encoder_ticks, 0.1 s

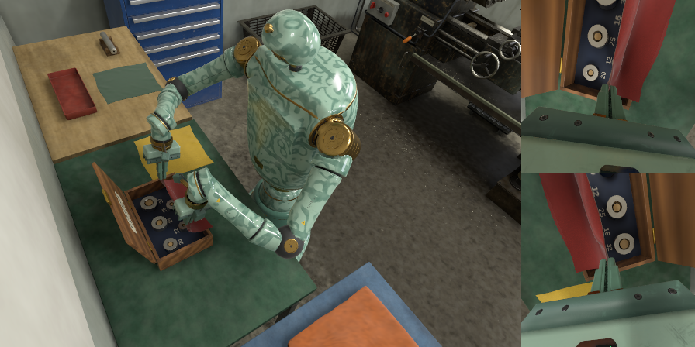R joints 60 29 -57 107 96 -118 12, 485 -100 136, 19 17 -97, 98 -2 18, 2. L joints 53 26 -48 108 97 -128 15, 481 107 136, 18 -17 -97, -98 -3 -18, 2. Torso joints 334. Base. Camera 672 665 1077, -40 -50 -77, -84 53 10
2728,2377,1401,3267,3140,706,2188,2,2652,2343,1500,3281,3147,593,2215,2,334,0,0,2048

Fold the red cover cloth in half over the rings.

2668,2353,1427,3234,2996,770,2110,0,2589,2320,1529,3252,2978,682,2103,0,334,0,0,2048
